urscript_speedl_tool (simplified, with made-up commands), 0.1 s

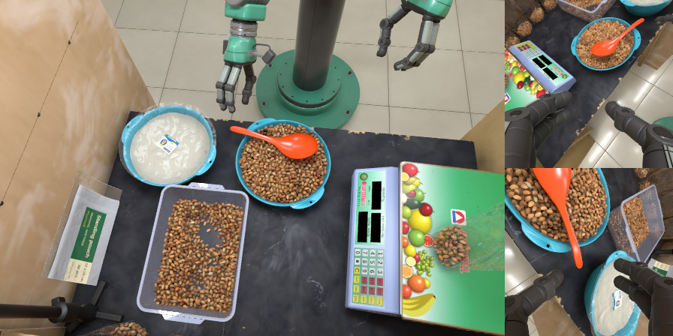R -67 697 468, -14 75 -64, -46 -62 -63, 61, tips 0 -40 146, 12 38 147, -12 38 147. L 260 572 484, -35 82 -45, -48 26 84, 39, tips 0 29 146, 12 -28 147, -12 -27 147. Camera 832, -4 92 39, 100 4 0

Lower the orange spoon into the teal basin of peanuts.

right: speedl(in_tool([0.021, 0.060, -0.078, 0.31, -0.12, -0.01]), a=5)
right: rq_move(113)
right: set_thumb([0.000, 0.000, 0.000])
right: set_index([0.000, 0.000, 0.000])
right: set_middle([0.000, 0.000, 0.000])
left: speedl(in_tool([0.000, 0.000, 0.000, 0.00, 0.00, 0.00]), a=5)
left: rq_move(176)
left: set_thumb([0.000, 0.000, 0.000])
left: set_index([0.000, 0.000, 0.000])
left: set_middle([0.000, 0.000, 0.000])
